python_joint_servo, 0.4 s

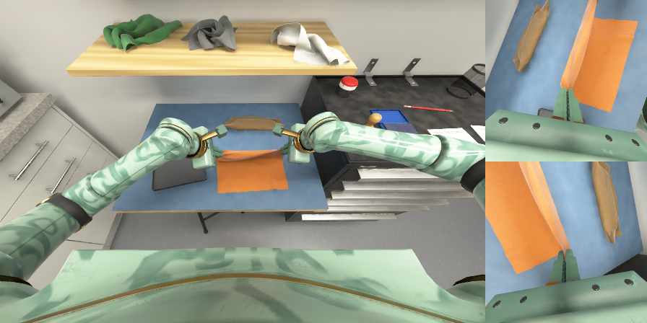R joints 67 47 -83 119 69 -81 11, 464 -148 914, 40 20 -89, 91 -8 40, 3. L joints 38 33 -51 123 66 -99 9, 441 80 931, 41 -34 -85, -91 -16 -38, 2. Torso joints 359. Base. Head 0 58. Camera 127 0 1381, 53 0 -85, 0 -100 0
right.servo_j([1.162, 0.829, -1.444, 2.081, 1.204, -1.417, 0.190])
right.gripper.move(0.003)
left.servo_j([0.669, 0.568, -0.889, 2.147, 1.156, -1.732, 0.156])
left.gripper.move(0.002)
torso.move(0.359)
base.move(0.000, 0.000, 0.000)
head.move(-0.001, 1.013)

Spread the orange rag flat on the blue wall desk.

right.servo_j([1.101, 0.857, -1.457, 2.159, 1.051, -1.419, 0.275])
right.gripper.move(0.001)
left.servo_j([0.583, 0.578, -0.919, 2.219, 0.985, -1.700, 0.192])
left.gripper.move(0.000)
